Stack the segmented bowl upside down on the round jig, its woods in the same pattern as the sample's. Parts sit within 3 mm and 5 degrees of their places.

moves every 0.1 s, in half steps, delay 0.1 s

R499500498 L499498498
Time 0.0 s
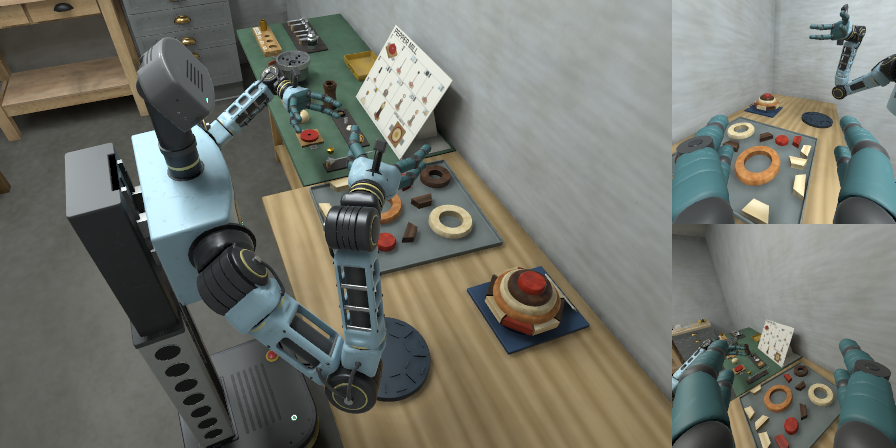C546 R519629419531507595594511469112t519434631i519566631m481566631r481434631e502697343 L482681525560507421421493439112t519566631i519434631m481434631r481566631e395707524

R499496498 L499494498
R499486498e500486500 L499484498e500486500
R498470497e500472500 L499470498e500470500
R496454498e500454500 L498454497e500456500
R496440498e504440499 L496440498e501446502
R496432498e507434500 L496434498e502442503
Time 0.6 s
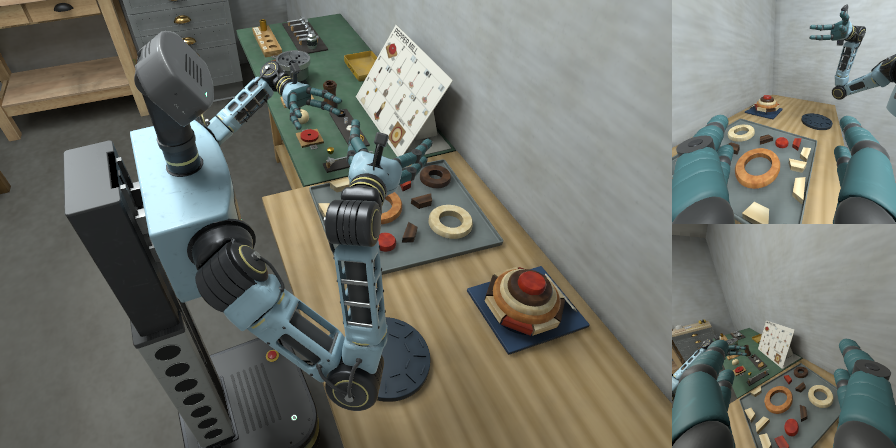C546 R519625419531507595594512469112t519434631i519566631m481566631r481434631e503693343 L483677525560507421421493439112t519566631i519434631m481434631r481566631e395703524

R499436498e504438499 L499436498e502442503
R499442498e500444500 L499442498e501444502
R499442498e500444500 L499442498e501444502
R498444497e500444500 L499444498e501444502
R498444497e500446500 L499444498e501446502
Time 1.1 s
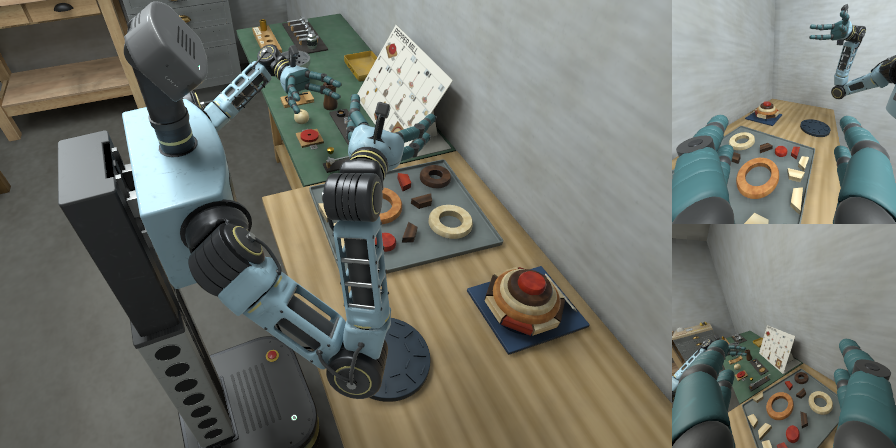C546 R519611419531507595594511469112t519434631i519566631m481566631r481434631e504678343 L482663525560507421421493439112t519566631i519434631m481434631r481566631e395689524

R498448497e498450501 L499448498e502448499
R499448498e498450501 L497448499e502448499
R499448498e498450501 L496448498e500446500
R497446499e498448501 L498446497e500446500
R496452498e494452502 L498450497e499446498
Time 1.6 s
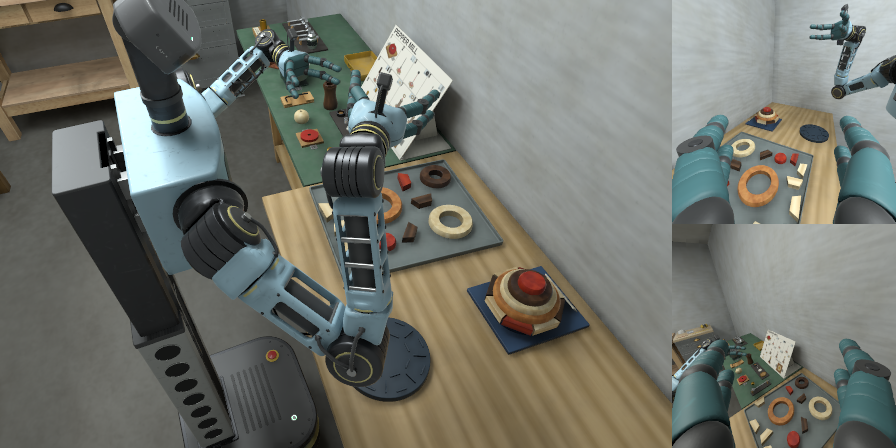C546 R519600419531507595594511469112t519434631i519566631m481566631r481434631e504667343 L482652525560507421421493439112t519566631i519434631m481434631r481566631e395678524

R496462498e489464502 L499462498e501454497
L499478498
hold
hold
hold
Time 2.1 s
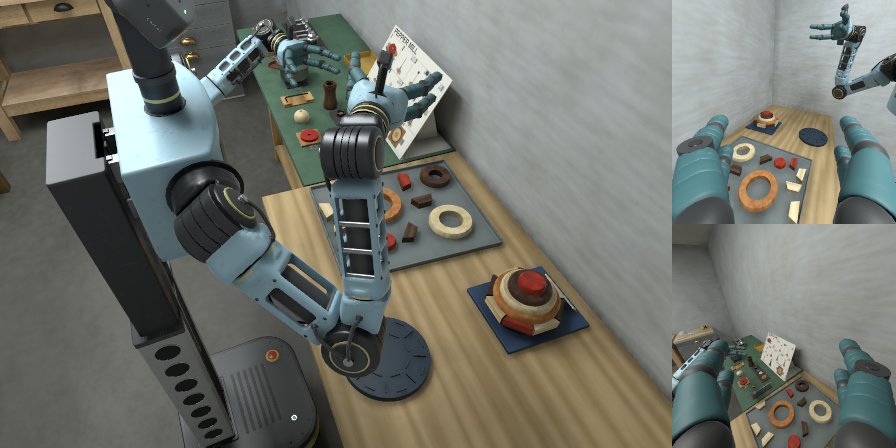C546 R519594419531507595594511469112t519434631i519566631m481566631r481434631e502663343 L482646525560507421421493439112t519566631i519434631m481434631r481566631e395672524

B500500499
B501496493
R498498497 B503488481
B505479467
B507472454
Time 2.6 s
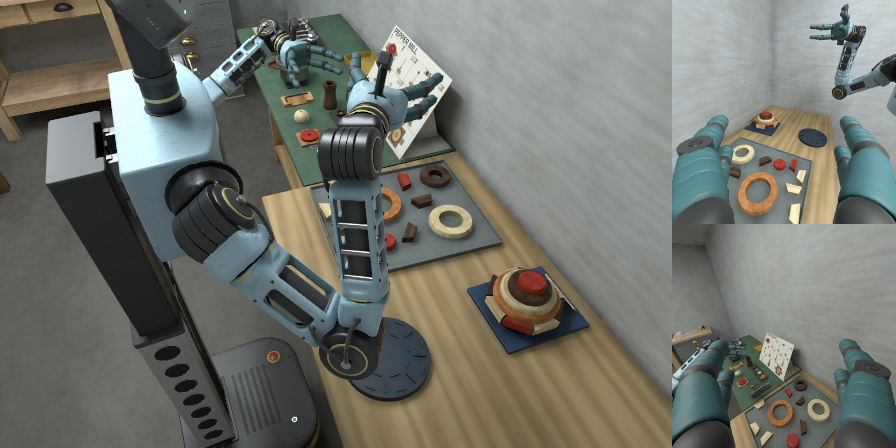C546 R520594414534508594593511465112t519434631i519566631m481566631r481434631e501663335 L487646521558506418419493442112t519566631i519434631m481434631r481566631e403672521

B508465443
B508459434
B509455427
B509454424
B509454423
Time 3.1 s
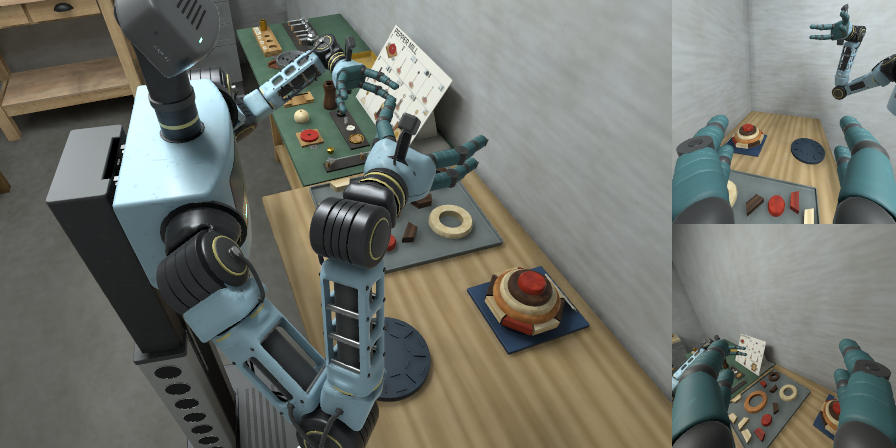C546 R529594375552507585584512447112t519434631i519566631m481566631r481434631e494663305 L518646487540507409409493460112t519566631i519434631m481434631r481566631e432672506

B509455426
B509457430
B508461438
B507468447
B506475459
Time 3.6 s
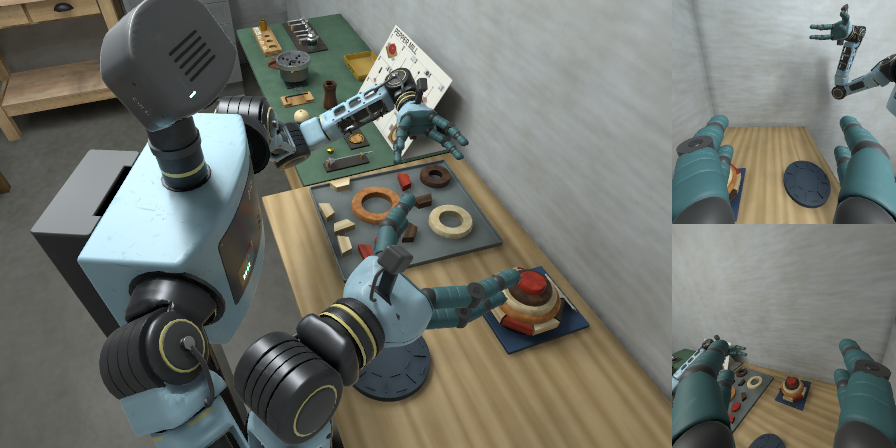C546 R525594321574507567566512426112t519434631i519566631m481566631r481434631e471663263 L546646432512507401401493487112t519566631i519434631m481434631r481566631e471672473

B504483472
B502492486
hold
hold
hold
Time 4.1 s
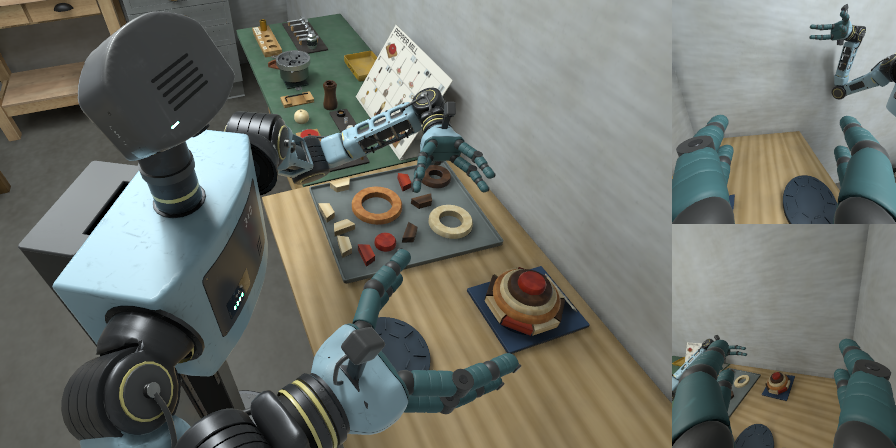C546 R521594309579507561560511421112t519434631i519566631m481566631r481434631e465663256 L551646418505507400400493494112t519566631i519434631m481434631r481566631e477672466

hold
hold
hold
hold
hold
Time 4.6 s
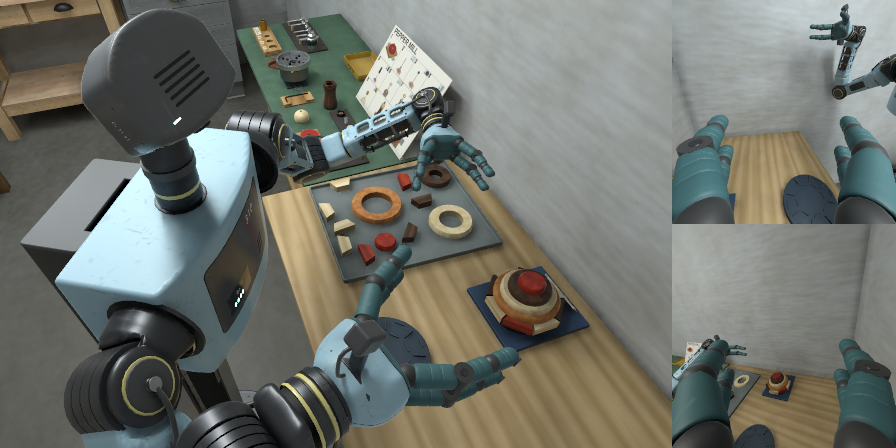C546 R522594309579507561560512421112t519434631i519566631m481566631r481434631e465663256 L551646418506507400400493494112t519566631i519434631m481434631r481566631e477672466

hold
L497498499498500501500
L499496496494498509500
L501492490486494522500
L503488486475490538500
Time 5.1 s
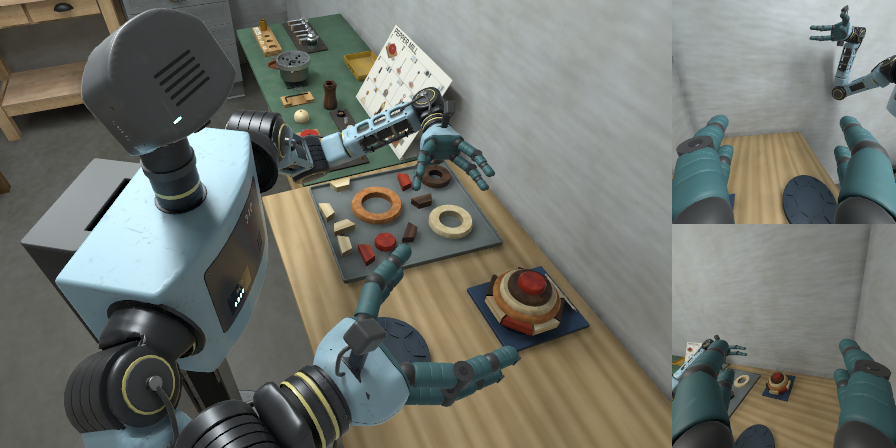C546 R522594310579507561560511421112t519434631i519566631m481566631r481434631e465663256 L551646418506506400401492494112t519566631i519434631m481434631r481566631e477672466

L504482485463488556500
L507478486451486574500
L512476492438488592500
L516476502424490609500
L522478514409496623500
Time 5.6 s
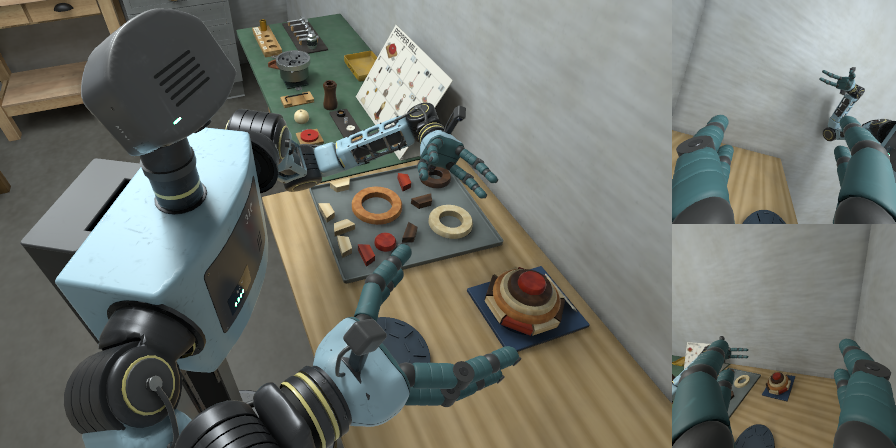C546 R522594309579507561561511421112t519434631i519566631m481566631r481434631e465663256 L553642415516484403413451494112t519566631i519434631m481434631r481566631e472677463

L526486531395502635500
L529498550381510642500
L529516569366516645500e412520462
L529540587350522643500e406518457
L522566598337524638500e403512452
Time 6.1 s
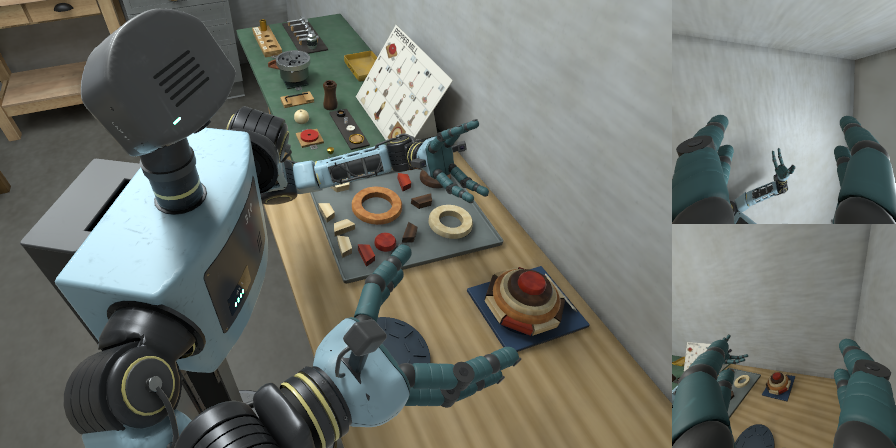C546 R521594309579507561561511421112t519434631i519566631m481566631r481434631e465663256 L559639423549449429487415552112t519566631i519434631m481434631r481566631e457682457

L512590605326522628500e402504450
L498614605318518617500e401496448
L483632600315512604500e403490449
L466644590318504590500e409484450
L452646575323494577500
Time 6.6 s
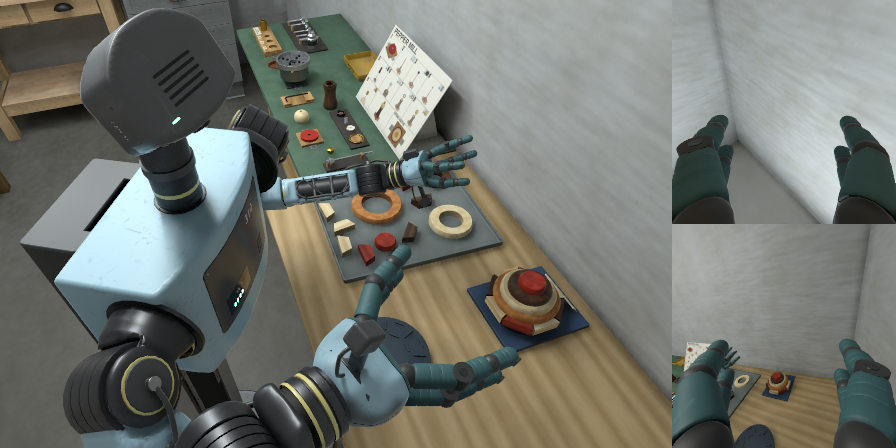C546 R521594309579507561561511421112t519434631i519566631m481566631r481434631e465663256 L562661447592464487530547583112t519566631i519434631m481434631r481566631e433682445

L439642560334484565500
L432632543349478555500
L430618528367474546500e442474464
L432600517387474537500e452474472
L440580511411476528500
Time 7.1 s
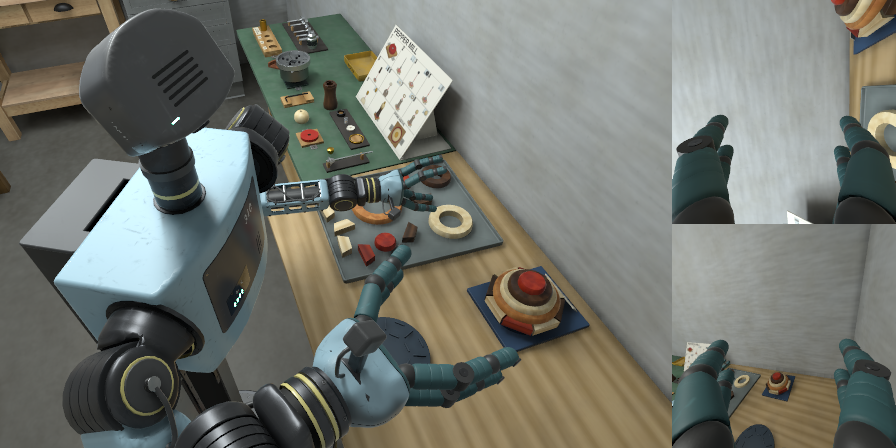C546 R521594309579507561561512421112t519434631i519566631m481566631r481434631e465663256 L550689458598510515492599491112t519566631i519434631m481434631r481566631e420676437

L451558506432480521500
L468538502457486514500
L481520501477492508500
L493508500491496504500
hold
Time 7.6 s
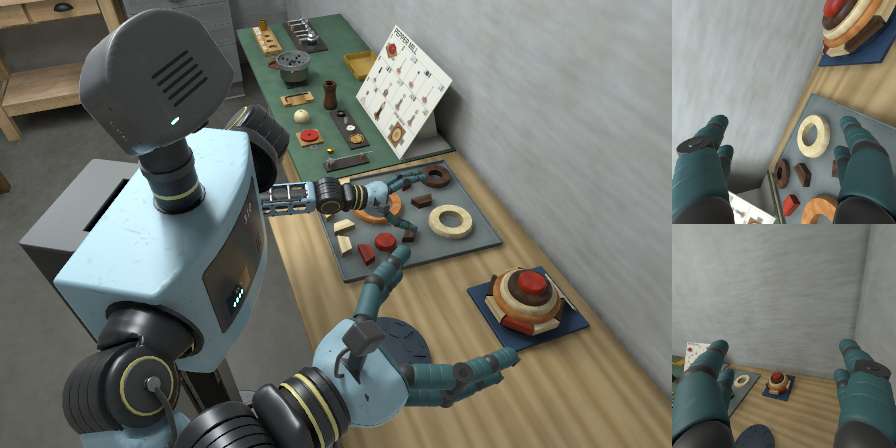C546 R521594309579507561560511421112t519434631i519566631m481566631r481434631e465663256 L542700459594528518483586452112t519566631i519434631m481434631r481566631e416674434

hold
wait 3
L497498502
hold
hold
hold
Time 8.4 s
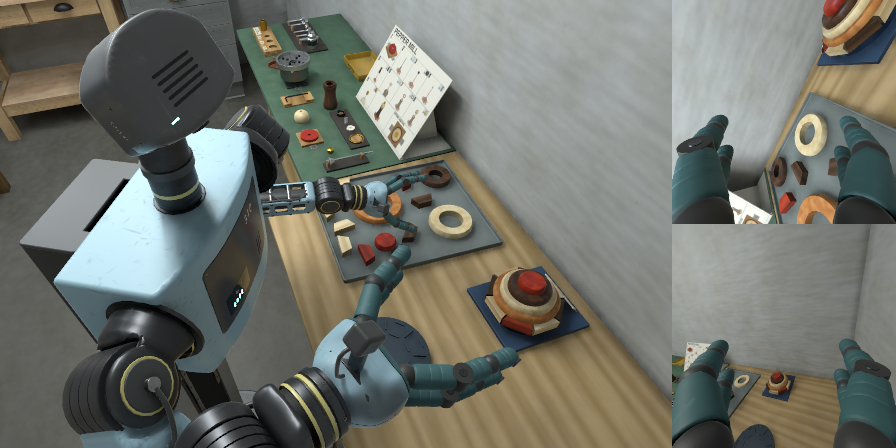C546 R521594309579507561560512421112t519434631i519566631m481566631r481434631e465663256 L542700459594529519483586452112t519566631i519434631m481434631r481566631e416674434

L501496504497496502500t500497500i500504500m500504500r500496500
L504494509492490506500t500488500i500512500m500512500r500488500
L509490518482480509500t500488500i500512500m500512500r500488500
L513488527474474512500t500489500i500511500m500511500r500489500e539536464
L518488538469466516500t500489500i500511500m500511500r500489500e558546464
L523488549463462517500t500489500i500511500m500511500r500489500
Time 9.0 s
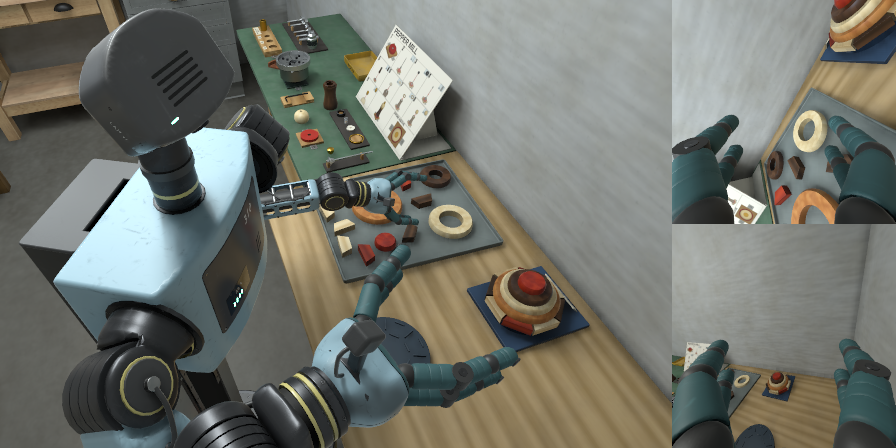C546 R521594309579507561560512421112t519434631i519566631m481566631r481434631e465663256 L544699462590536525484580442088t519552631i519447631m481447631r481553631e421679429

L529488558459458518500t500489500i500511500m500511500r500489500
L532488565456458517500t500489500i500511500m500511500r500489500
L533490572456458517500t500489500i500511500m500511500r500489500
L534494576455458516500t500488500i500511500m500511500r500489500
L535504578456458513500t500495500i500511500m500511500r500489500
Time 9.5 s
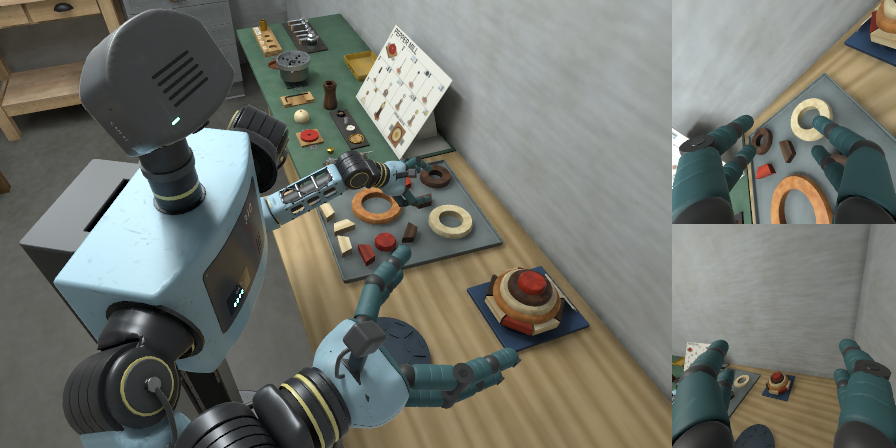C546 R521594309579507561560512421112t519434631i519566631m481566631r481434631e465663256 L549697473577554535494560420057t519536631i519462632m481462632r481538632e438688428

L534518580455460511500t500495500i500505500m500505500r500495500
L536538582455460511500t500498499m500502499
L534558583453462509500t500491498i500510497m500510497r500490497
L532582580452462508500t500499499i500502499m500502499r500498499
L529598577453464505500t500494499i500510498m500510498r500490498
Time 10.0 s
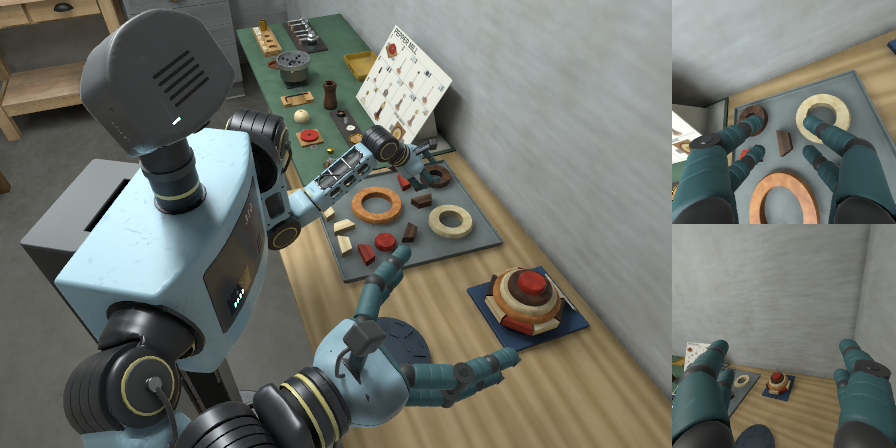C546 R521594309579507561560512421112t519434631i519566631m481566631r481434631e465663256 L556703490562571534515531406038t519526631i519472631m481472631r481528631e462691433

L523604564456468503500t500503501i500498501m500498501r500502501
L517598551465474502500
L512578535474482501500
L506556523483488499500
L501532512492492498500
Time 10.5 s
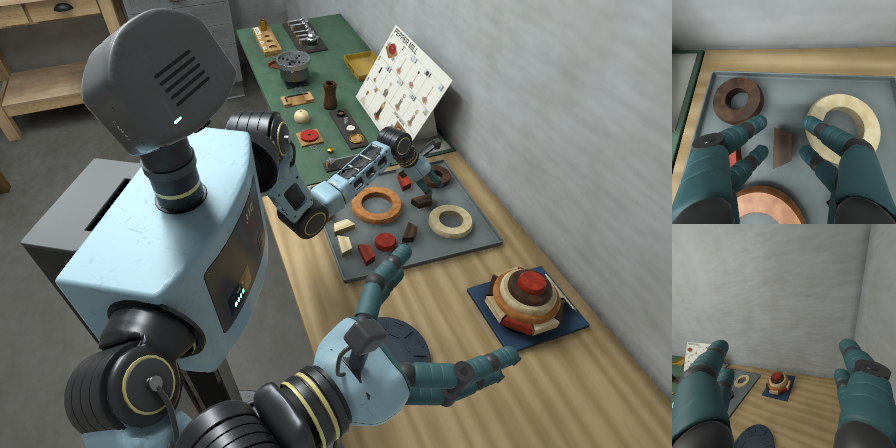C546 R522594310579507561560511421112t519434631i519566631m481566631r481434631e465663256 L562724503553582522535502406036t519527631i519474631m481474631r481526631e477687439

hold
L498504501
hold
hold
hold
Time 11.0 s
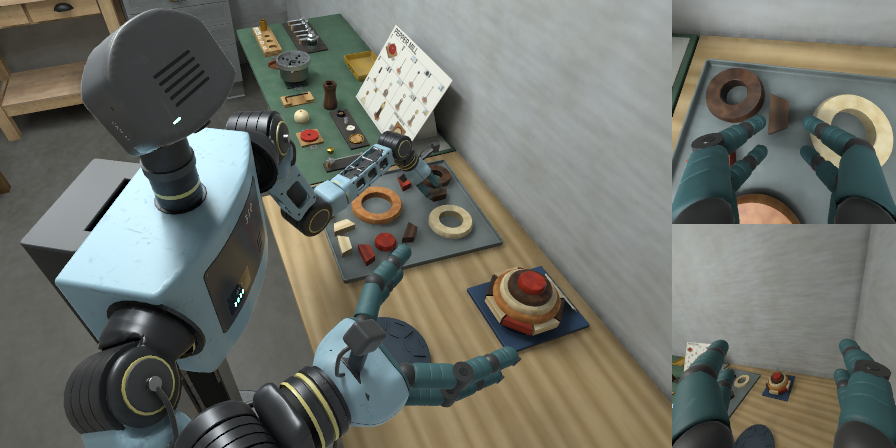C546 R521594309579507561560511421112t519434631i519566631m481566631r481434631e465663256 L562727504553582522538500407037t519527631i519474631m481474631r481526631e477687439

L510492508500502500500
L522486514500506500500
L529490519
L528502517500506500500
L519508511
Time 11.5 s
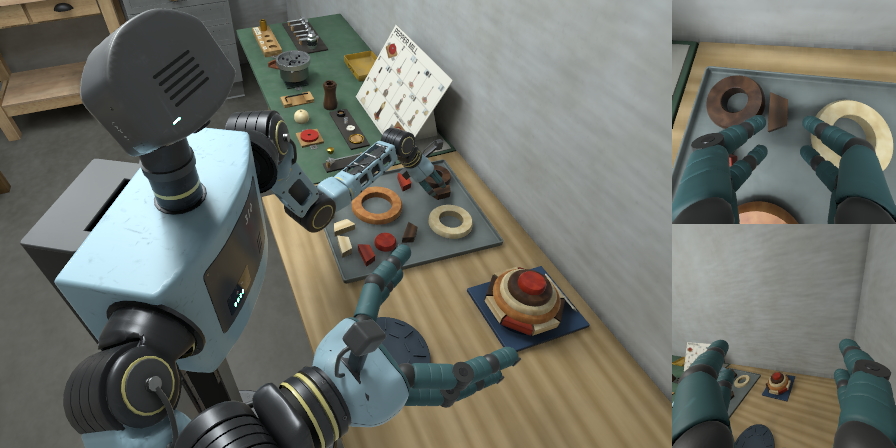C546 R521594309579507561560511421112t519434631i519566631m481566631r481434631e465663256 L565726506554582521536500407037t519527631i519474631m481474631r481526631e480686442

L509508506
L501504502500502500500
hold
hold
hold
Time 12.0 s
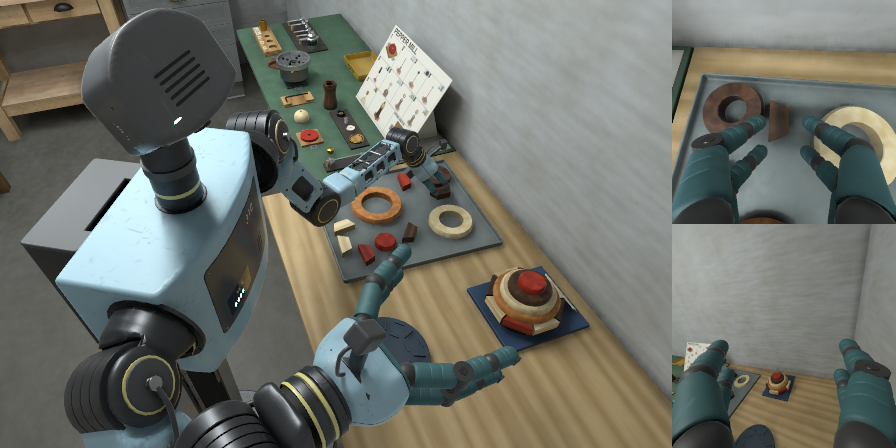C546 R521594309579507561560511421112t519434631i519566631m481566631r481434631e465663256 L568727507554582519534500406037t519527631i519474631m481474631r481526631e482684444

hold
L519490504511500502500
L538482506522502507500
L549488508526502509500
L543500507524502508500
L531508506518500505500
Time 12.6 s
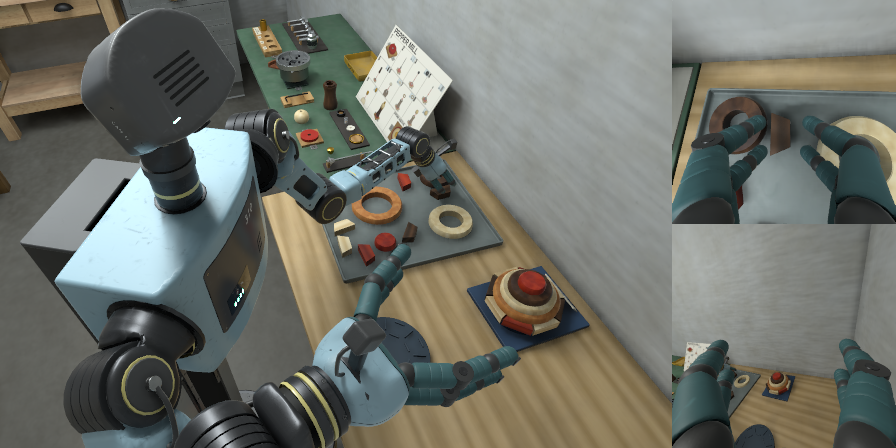C546 R522594309579507561560511421112t519434631i519566631m481566631r481434631e465663256 L574726509551581528533513406037t519527631i519473631m481474631r481527631e487682445

L517508503512500504500
hold
hold
hold
hold
hold
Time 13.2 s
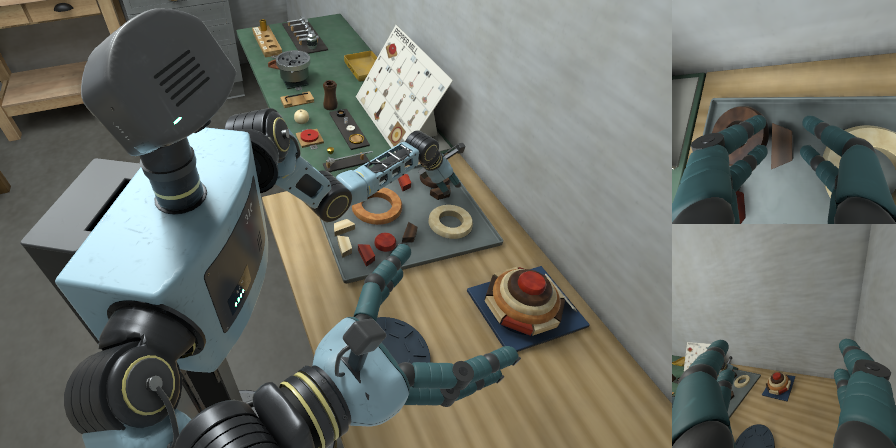C546 R522594309579507561560511421112t519434631i519566631m481566631r481434631e465663256 L577727509549581533532518407037t519527631i519473631m481474631r481527631e489681445

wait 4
L494516506
L493532512501498497500
L493542512
L494540506
L496532501500500500500
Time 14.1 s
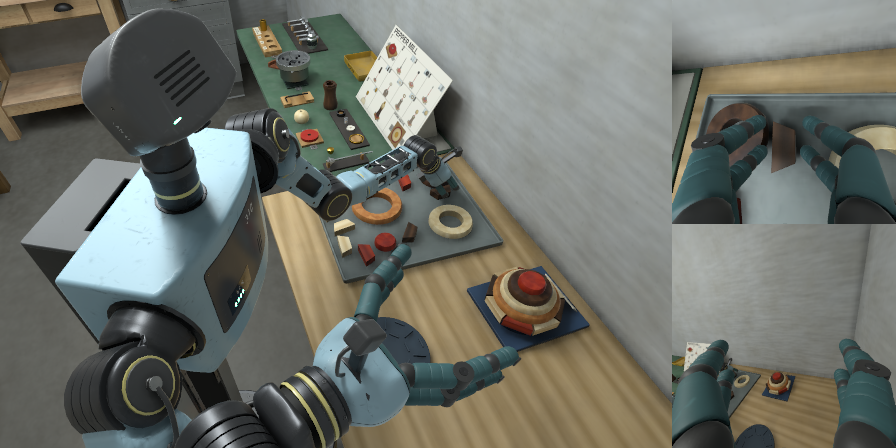C546 R522594309579507561561511421112t519434631i519566631m481566631r481434631e465663256 L576732511550580533533518407037t519527631i519473631m481474631r481527631e489681445

L497522499t500495500i500505500m500505500r500495500
L497512499
Lt500495500i500505500r500495500
L497502499t500496499i500506499m500506499r500494499
L498500501t500488496i500518493m500519493r500481493
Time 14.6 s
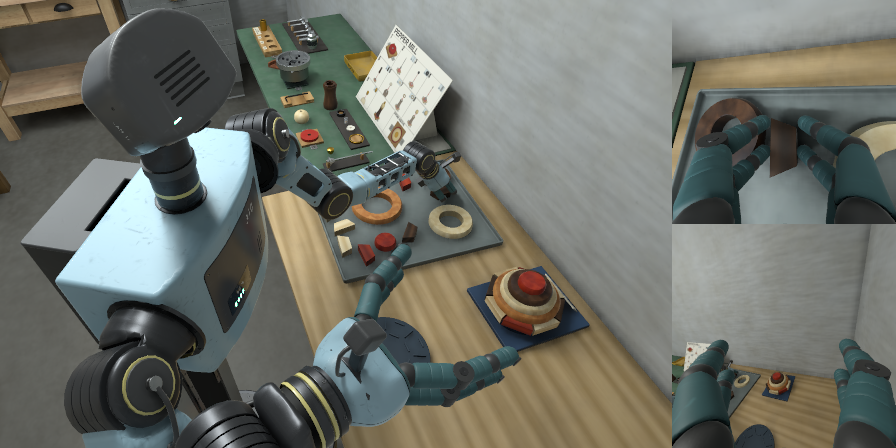C546 R522594309579507561560511421112t519434631i519566631m481566631r481434631e465663256 L576736511549580533533518407027t519521631i519478631m481477631r481522631e489680446

Lt500481492i500529486m500530486r500470486
L498498501t500503501i500496501m500501500r500499500
L497492499t500510504m500500501
L497484499
L497472499r500498500
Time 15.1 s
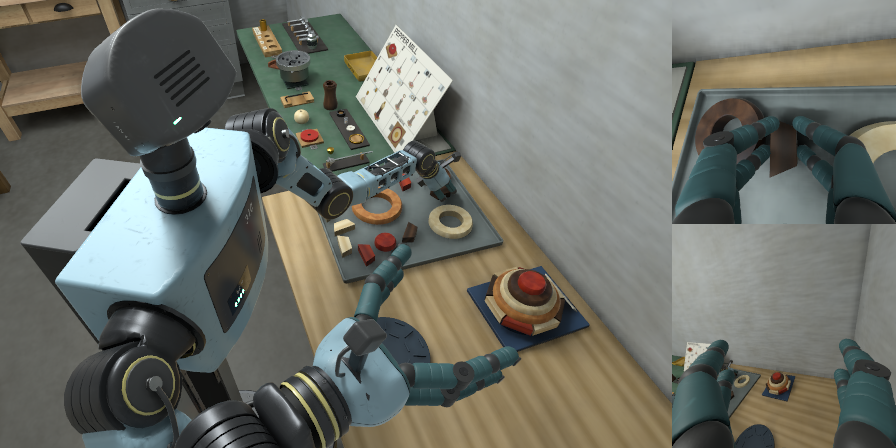C546 R522594310579507561560511421112t519434631i519566631m481566631r481434631e465663256 L576735511549580533533518407020t519519631i519483630m481478631r481522631e489680446

L497462499i500497501m500503500
L497462499r500497500
L497468499m500504500
Lm500504499r500496499
Lr500496499
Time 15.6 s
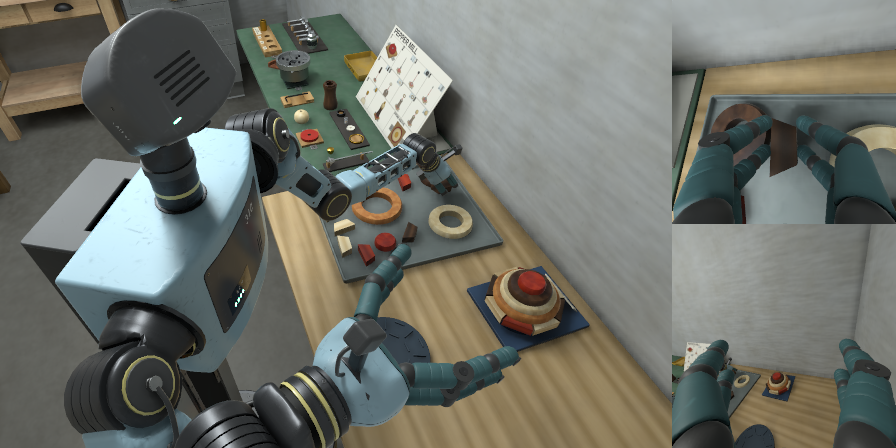C546 R521594309579507561560511421112t519434631i519566631m481566631r481434631e465663256 L576729511549580533533518407024t519520631i519480631m481478632r481522632e489681445

L500494500m500504499
Lm500504499r500495499
hold
L497498499
L496496493500504500500m500505498r500494498
L493492483500510500500e484506501
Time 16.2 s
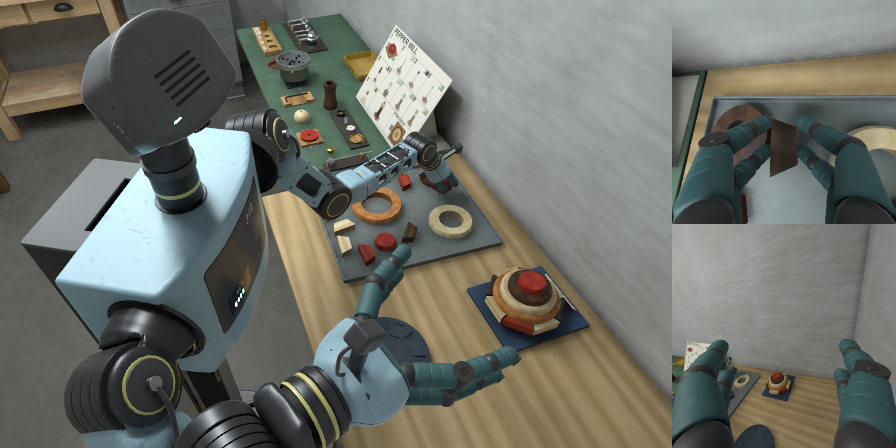C546 R522594310579507561560511421112t519434631i519566631m481566631r481434631e465663256 L576729511550580533533518407024t519520631i519480631m481479632r481522632e489681446

L489486466500520500500
L484480448503532501500
L479476425503544501500m500506498r500494498
L474474404503556501500
L468476387502562499500
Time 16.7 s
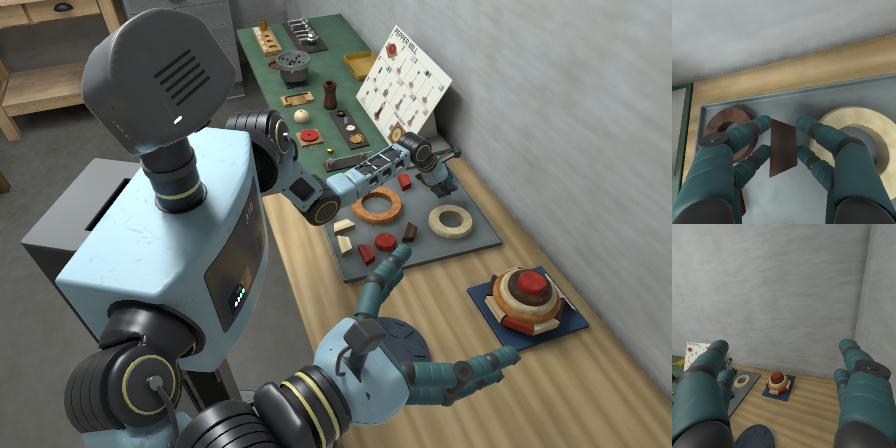C546 R522594310579507561561511421112t519434631i519566631m481566631r481434631e465663256 L574726502554580524515519403024t519520631i519480631m481479631r481521631e482684444

L466478376502564499500r500493498
L463484369502566499500m500507498
L463490361502566499500
L459494356501566497500
L459498352501566497500r500492498
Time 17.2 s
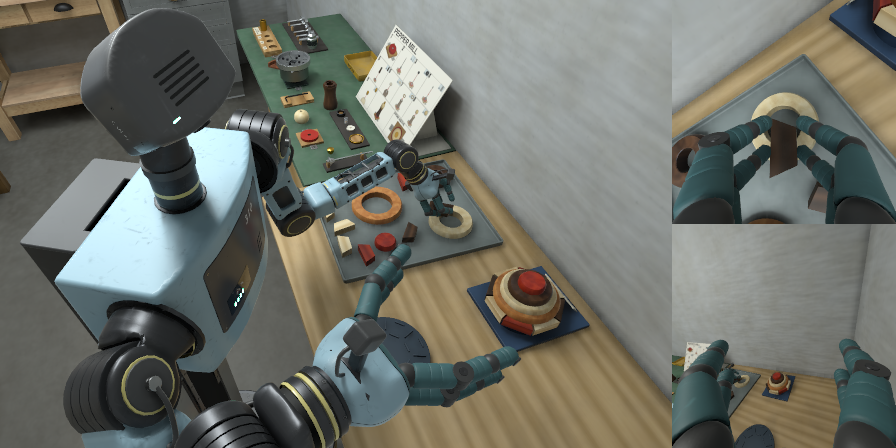C546 R521594309579507561561511421112t519434631i519566631m481566631r481434631e465663256 L567722475560580500471522407024t519520631i519480631m481479631r481521631e468689441

L456498351501566497500
L456500351501566497500
L456500351499564498500m500508499
L458500350499564498500
L458500350499564498500r500491498
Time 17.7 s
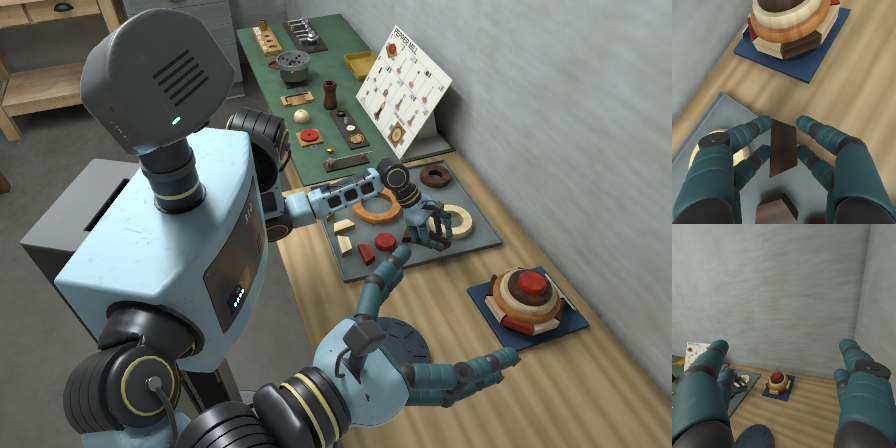C546 R521594309579507561561511421112t519434631i519566631m481566631r481434631e465663256 L558722441555579472431524432024t519520631i519480631m481479632r481521631e455690437

L455502350501564497500
L455502350501566497500
L454502352499566498500m500509497
L456502354499566498500
L457502360498566497500
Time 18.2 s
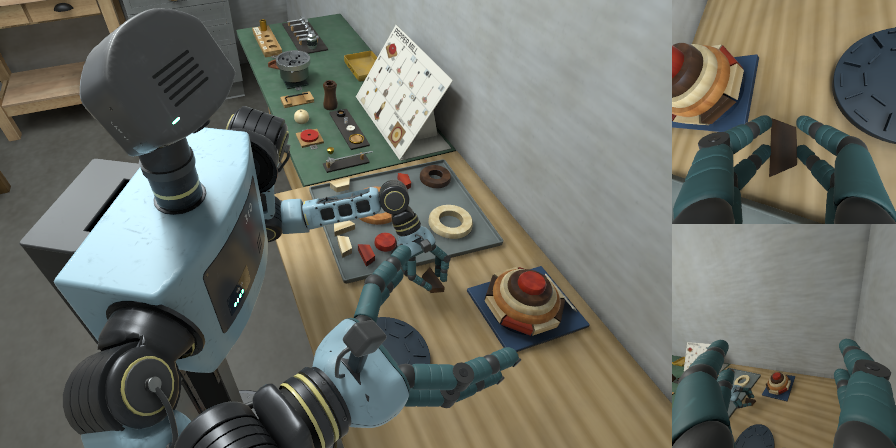C546 R521594309579507561560512421112t519434631i519566631m481566631r481434631e465663256 L549722410538579452408526469024t519520631i519480631m481479632r481521631e452690436

L458504365498566497500
L461504370498566497500m500509497r500490497
L461504377499566498500
L464504385499566498500
L467504397498564497500
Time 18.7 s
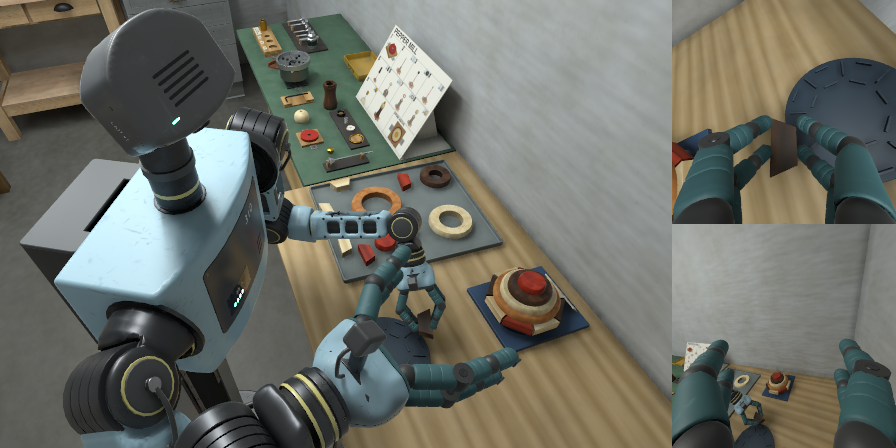C546 R521594309579507561560512421112t519434631i519566631m481566631r481434631e465663256 L541723383514578439405528513024t519520631i519480631m481479631r481521632e459690436

L474506414498556497500
L480504434497546499500
L484504455497534499500r500489496
L489502473497522499500m500510497
L494500487
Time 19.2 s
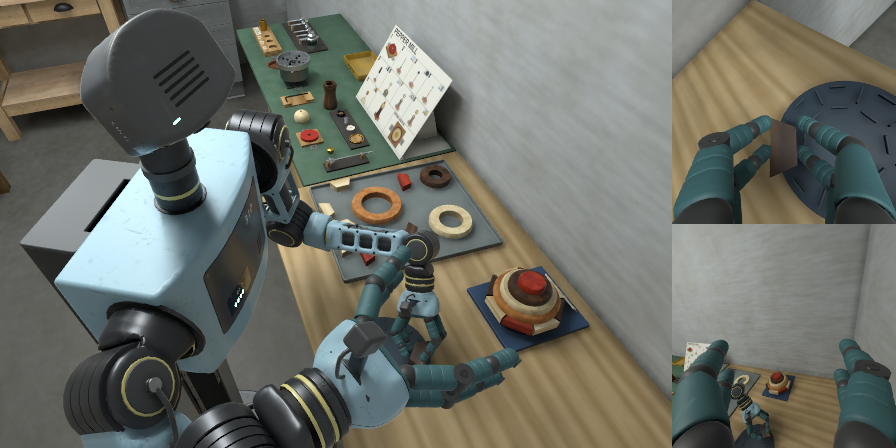C546 R522594309579507561560512421112t519434631i519566631m481566631r481434631e465663256 L536725370495577436414529541024t519520631i519480631m481479631r481521631e468690434

L498500497500504500500
hold
L498498501
Lr500489497
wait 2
Lm500511496
hold
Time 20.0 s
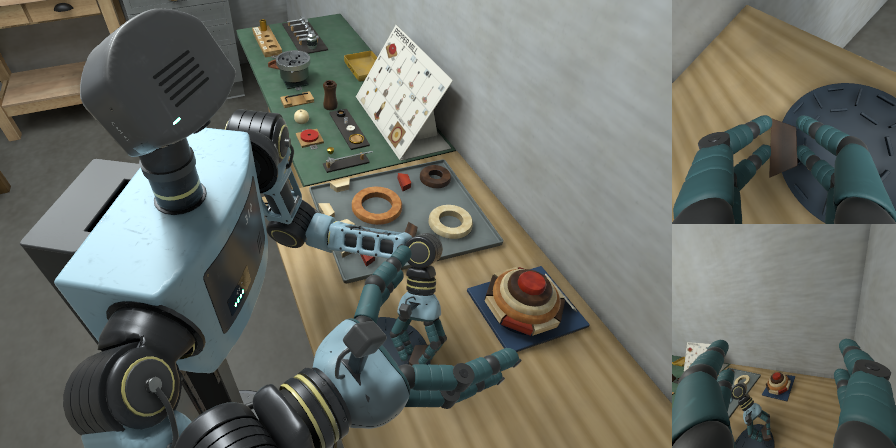C546 R521594309579507561560512421112t519434631i519566631m481566631r481434631e465663256 L536725369494577437414529543024t519520631i519480631m481479631r481521631e469690433

hold
Lr500488496
L498502501m500511497
L497514502499502498500
L497528502499502496500
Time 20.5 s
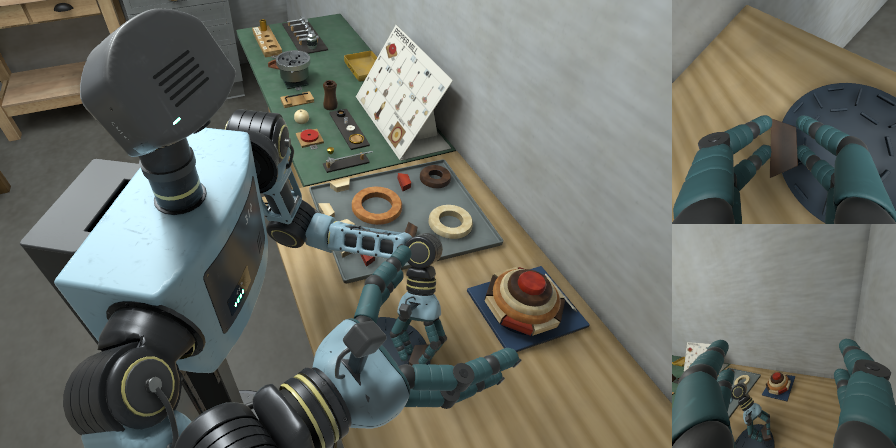C546 R521594309579507561560512421112t519434631i519566631m481566631r481434631e465663256 L536725369494577437414529543024t519520631i519480631m481479631r481521631e469690433

L497534502e488504493
L497532502r500487496
L497524502m500512497
L497518502
L495510503501500502500
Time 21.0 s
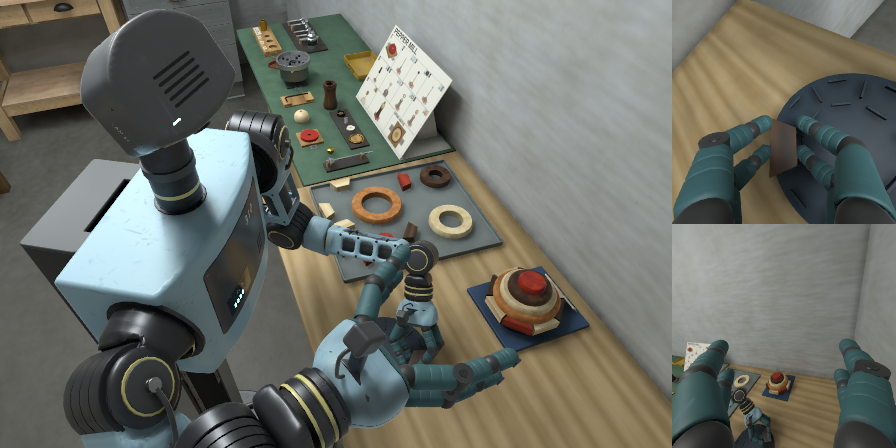C546 R521594309579507561560512421112t519434631i519566631m481566631r481434631e465663256 L536731369495577436415531544024t519520631i519480631m481479631r481521631e467691432

L492504506502500506500
L497504502508500516500
L504506499512500526500
L508506497511500524500m500513496
Lt500505500i500495500m500508497r500492497
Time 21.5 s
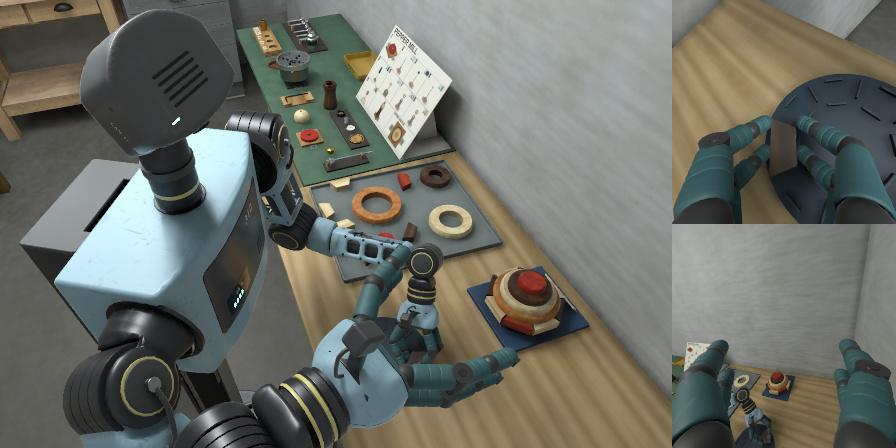C546 R521594309579507561560512421112t519434631i519566631m481566631r481434631e465663256 L536733369488579440413520545024t519520631i519480631m481479631r481521631e470691432

L502500499t500507500i500493500m500505497r500495497
Lm500504497r500496497
Lm500503497r500497498
L498498501m500502498r500498499
Lm500501499r500499499
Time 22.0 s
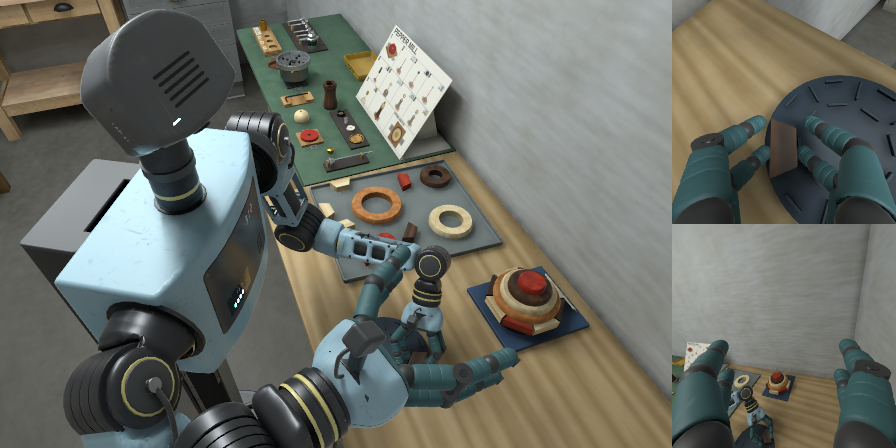C546 R521594309579507561560511421112t519434631i519566631m481566631r481434631e465663256 L536733369484579441412516545037t519527631i519473631m481478630r481522630e474690430

Lm500501500r500500499
Lm500499500r500501500
Lm500499501
Lm500498501r500502501
Lm500497501r500503501
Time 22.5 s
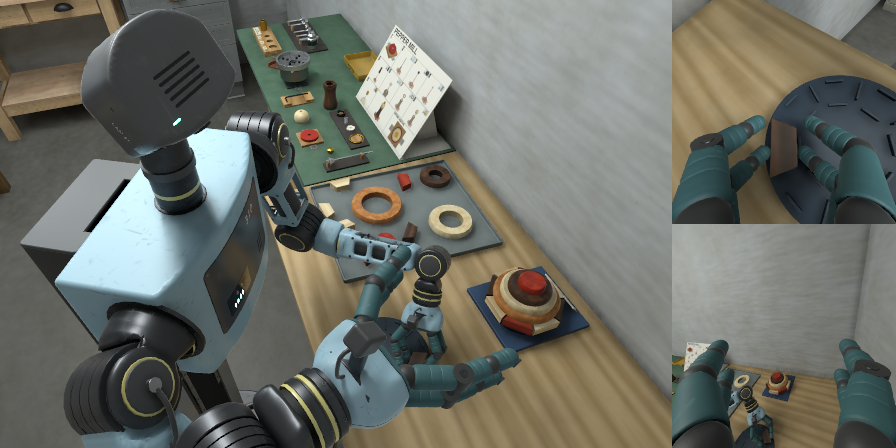C546 R521594309579507561561512421112t519434631i519566631m481566631r481434631e465663256 L536733369484579441412516545038t519527631i519473631m481476630r481523630e474690430

Lm500497501r500503501
Lm500497501r500503501
hold
hold
L498500504
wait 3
L498490501
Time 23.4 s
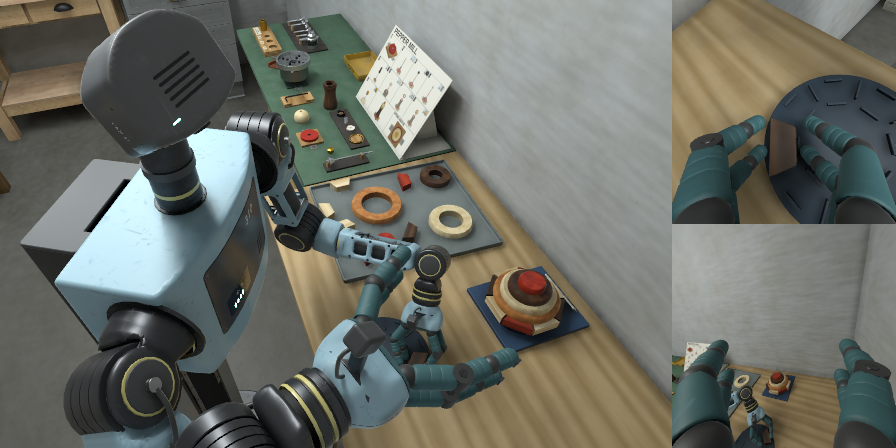C546 R521594309579507561561512421112t519434631i519566631m481566631r481434631e465663256 L536733370484579441412516545038t519527631i519473631m481473631r481527631e474690430

L498480501
L498466501
L498460504500498500500
L494466521502486499500
L489478541502472499500
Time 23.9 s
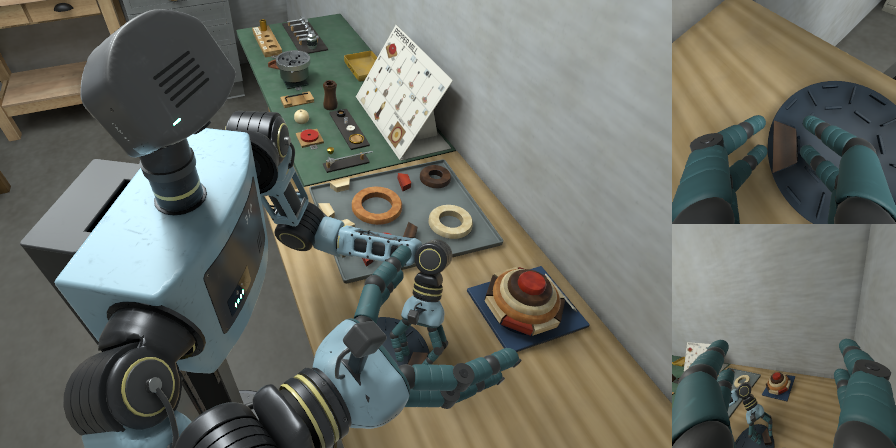C546 R521594309579507561561512421112t519434631i519566631m481566631r481434631e465663256 L536728370485579441412516544038t519527631i519473631m481473631r481527631e474690431

L480488571502456499500
L473492597502444499500
L470494617503438501500
L467494630503434501500e376484527
L465496639504432499500e376476516
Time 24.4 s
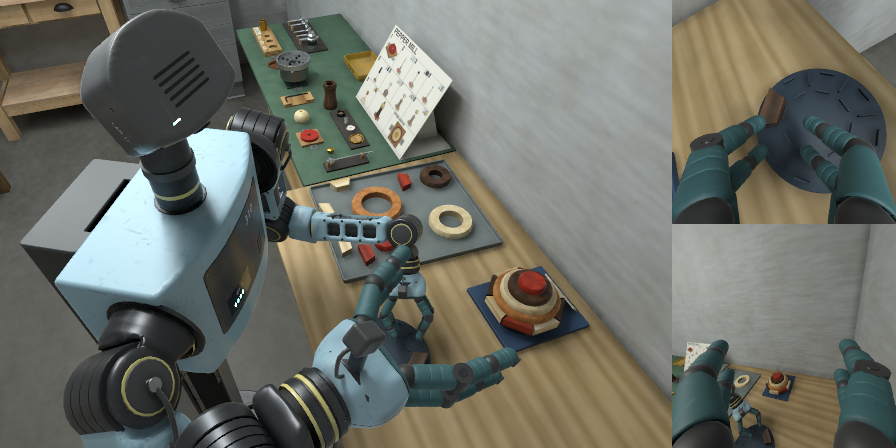C546 R521594309579507561561511421112t519434631i519566631m481566631r481434631e465663256 L532725389508580441402516508038t519527631i519473631m481473631r481527631e453689439

L463498647504432499500e376470506
L461500654504432499500e385466497
L460502659504432499500e398464488
L461502661506434501500e412464484
L461502661506436501500e428466478
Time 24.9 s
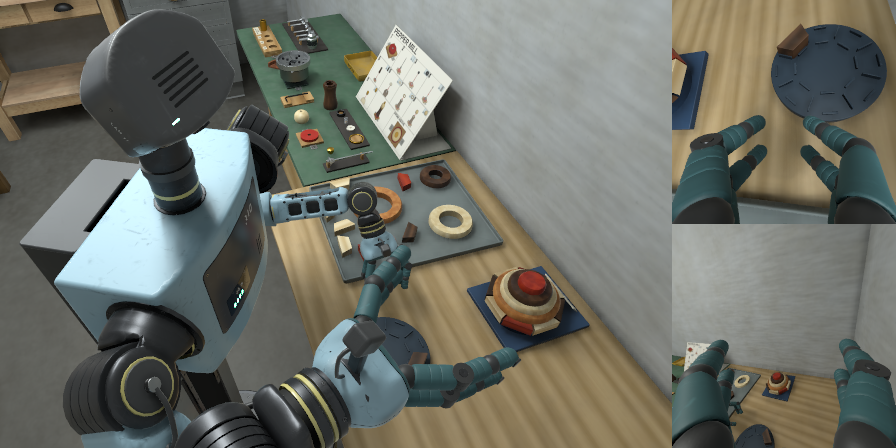C546 R521594309579507561561512421112t519434631i519566631m481566631r481434631e465663256 L526725417532581452407517466038t519527631i519473631m481473631r481527631e434684439

L461502661504436502500e444472477
L461502661503436501500
L459502662504436502500
L458504660504436502500
L460504659504436502500
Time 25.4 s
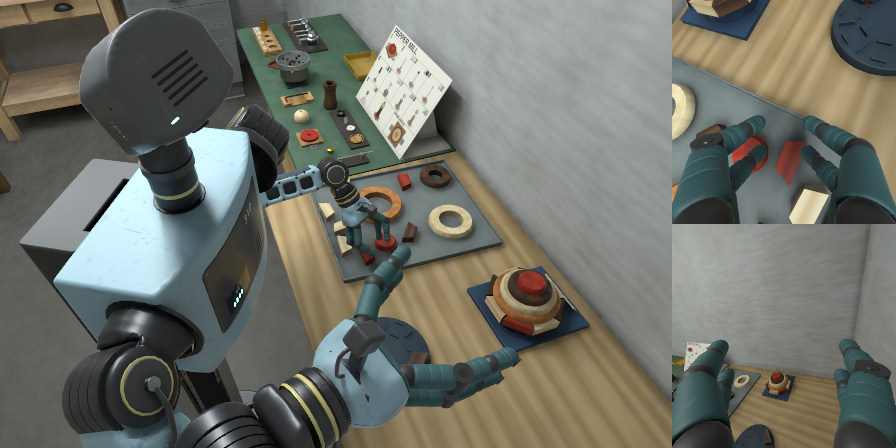C546 R521594309579507561561512421112t519434631i519566631m481566631r481434631e465663256 L518725450549583472431516429038t519527631i519473631m481473631r481527631e422679435

L460504659504436502500
L462504660504434502500
L461506658504432502500
L462506655504432502500
L462508653502430503500
